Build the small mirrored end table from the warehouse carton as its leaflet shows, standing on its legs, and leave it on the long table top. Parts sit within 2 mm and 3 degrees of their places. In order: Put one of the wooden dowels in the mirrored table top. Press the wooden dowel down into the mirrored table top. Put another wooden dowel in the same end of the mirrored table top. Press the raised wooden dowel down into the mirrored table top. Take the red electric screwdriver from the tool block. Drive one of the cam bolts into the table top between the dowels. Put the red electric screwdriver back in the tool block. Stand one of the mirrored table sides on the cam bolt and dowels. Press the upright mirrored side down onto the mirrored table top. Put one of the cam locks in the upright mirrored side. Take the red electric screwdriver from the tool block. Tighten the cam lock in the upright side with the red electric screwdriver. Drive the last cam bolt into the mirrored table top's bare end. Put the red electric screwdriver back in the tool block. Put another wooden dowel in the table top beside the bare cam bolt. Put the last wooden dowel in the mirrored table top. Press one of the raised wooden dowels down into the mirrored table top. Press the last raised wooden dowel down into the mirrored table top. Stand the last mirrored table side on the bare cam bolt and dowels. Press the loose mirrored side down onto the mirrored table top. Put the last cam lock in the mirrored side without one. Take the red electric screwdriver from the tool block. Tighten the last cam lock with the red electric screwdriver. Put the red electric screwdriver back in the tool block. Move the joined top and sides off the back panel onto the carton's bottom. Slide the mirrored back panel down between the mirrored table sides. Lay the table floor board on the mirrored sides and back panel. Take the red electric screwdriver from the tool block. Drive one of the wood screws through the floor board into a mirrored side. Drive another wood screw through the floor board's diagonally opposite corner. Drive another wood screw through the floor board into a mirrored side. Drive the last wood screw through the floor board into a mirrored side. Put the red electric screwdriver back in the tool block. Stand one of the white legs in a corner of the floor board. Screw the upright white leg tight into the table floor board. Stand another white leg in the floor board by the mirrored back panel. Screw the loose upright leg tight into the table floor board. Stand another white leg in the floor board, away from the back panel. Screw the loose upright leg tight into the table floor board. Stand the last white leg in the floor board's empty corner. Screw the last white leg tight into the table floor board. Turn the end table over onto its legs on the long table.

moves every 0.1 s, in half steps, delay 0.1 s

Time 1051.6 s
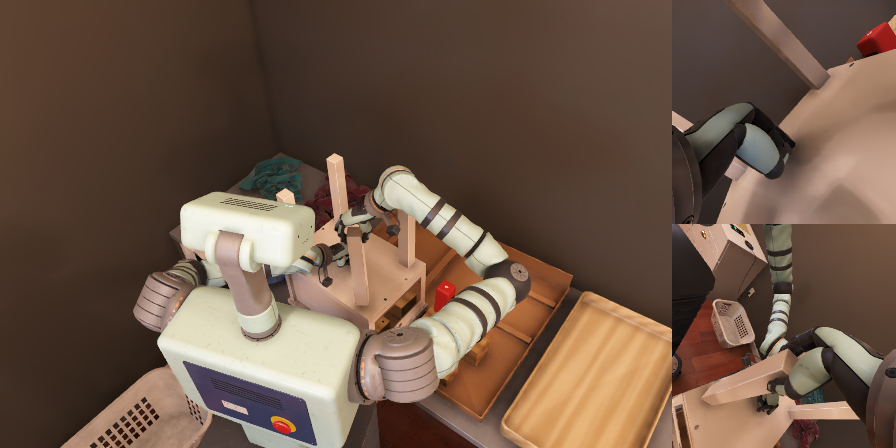C543 R489719469496600509402494520027t510519604i520558606m505560605e564707420 L485780508533591526430542443000t518463568i514459605m505463562e383742467

hold
R500500500
Li501506498
Rt508539481
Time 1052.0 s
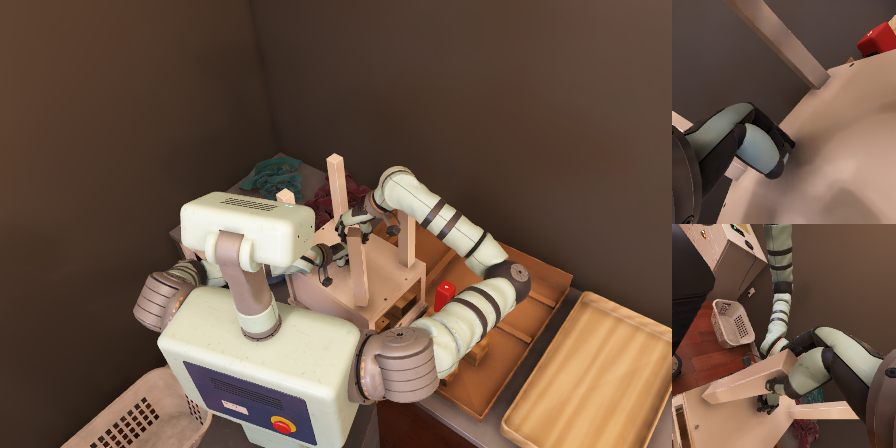C543 R489720469496600509402494520028t512519604i518558606m505559605e564707420 L485780508533591526430542443000t518463568i514459605m505463562e383742467

R501500503
hold
Li501505498
hold
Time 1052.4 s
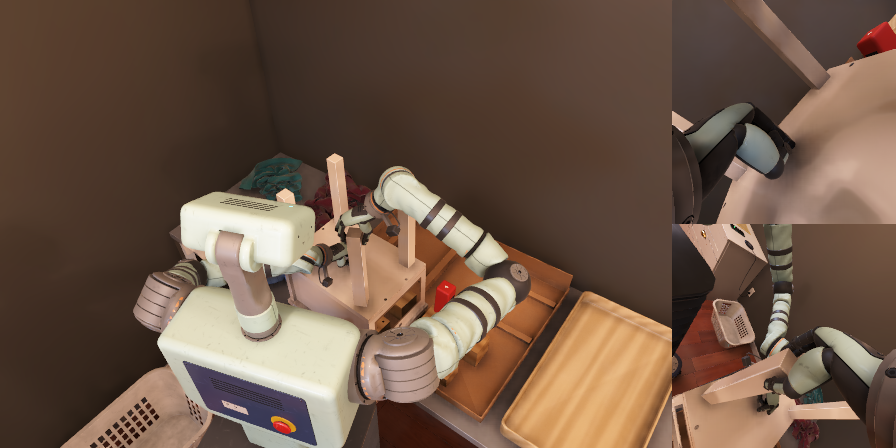C543 R489720469496600509402494520028t514518604i518558606m505558605e564707420 L485780508533591526430542443000t518463568i514459605m505463562e383742467

hold
Li501505498
hold
hold
hold
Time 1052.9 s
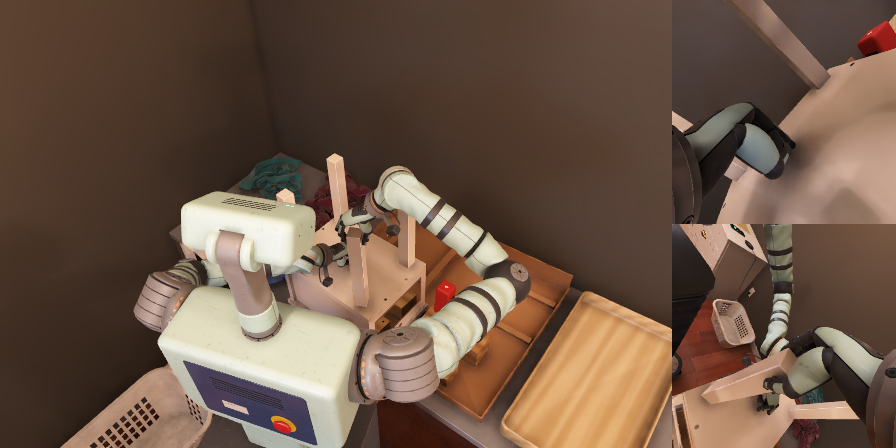C543 R489720469496600509402494520027t515518604i518558606m505558605e564707421 L485780508533591526430542443000t518463567i515461604m505463562e383742467

hold
R502498501
hold
hold
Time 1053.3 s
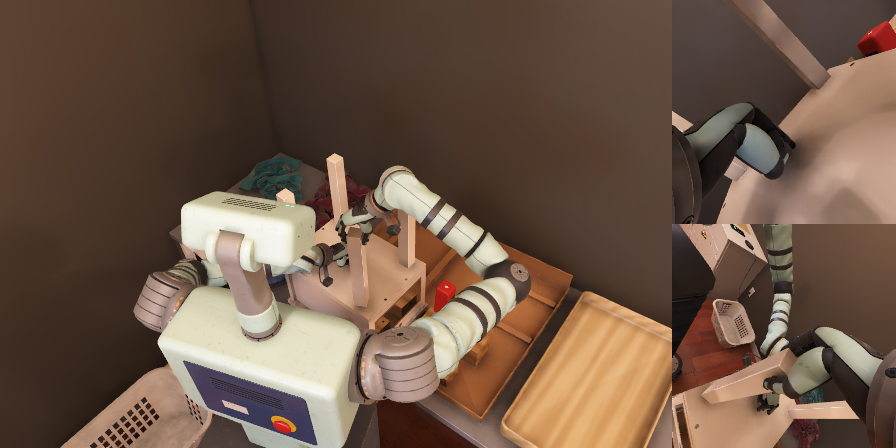C543 R489720469496600509402494520027t515518604i518558606m505558605e564707420 L485780508533591526430542443000t518463567i515461604m505463562e383742467

R500496500
hold
R500498500
hold
